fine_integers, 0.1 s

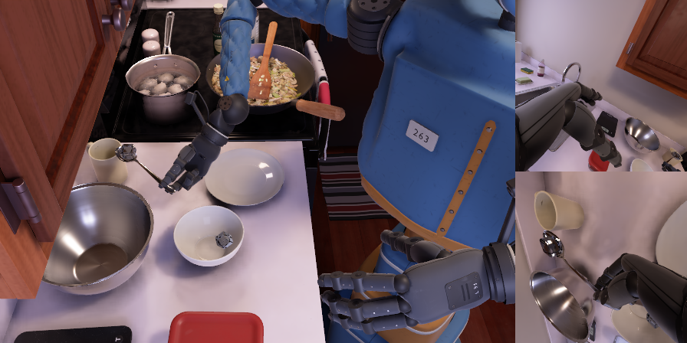R 461 -444 111, 98 16 -7, -2 -30 -95, 0, tips 18 40 123, 24 54 124, 6 52 124, -14 43 56. L 529 75 406, 2 -87 -49, -100 2 -9, 96, tips 17 13 122, 29 -106 124, 6 -107 125, -18 -107 121. Camera 864 223 909, -51 -49 -71, -70 72 0
46145,-44379,11081,-15411,9598,-12711,0,1764,4002,12342,2409,5374,12418,560,5234,12416,-1354,4253,5608,52904,7482,40600,15319,-16500,9917,9600,1684,1261,12197,2905,-10594,12350,560,-10686,12460,-1800,-10704,12098

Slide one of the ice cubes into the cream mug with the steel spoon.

46713,-46688,10508,-15503,9547,-12781,0,2182,6217,11430,2220,3595,11536,560,4588,12088,-1338,4216,5642,52896,7500,40599,15312,-16498,9930,9600,1683,1261,12197,2905,-10594,12350,560,-10685,12460,-1799,-10704,12098
